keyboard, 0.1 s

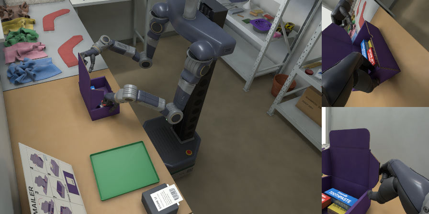R -335 950 1174, -3 59 -81, -67 -61 -42, 26, tips 15 19 125, 14 77 126, 6 44 74, -10 40 66, -21 40 59. L -174 1038 959, -29 94 -15, 54 3 -84, 0, tips 12 -35 123, 17 -53 124, 6 -45 62, -10 -41 56, -22 -41 51. Base. Camera 1087, 7 72 69, 100 -10 0

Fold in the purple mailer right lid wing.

R> d7 s11 i2 e1 j5 x2 L> ring 0 -2 -1
